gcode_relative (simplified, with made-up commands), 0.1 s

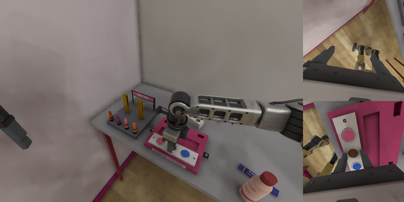R 411 -130 51, 0 0 -100, 79 -62 0, 40. L 320 310 253, 0 0 -100, 8 -100 0, 110. Base. Camera 126 -10 493, 79 -9 -60, -12 -99 0

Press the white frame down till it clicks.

T1 G91 G1 X0.0 Y-0.1 Z-1.9
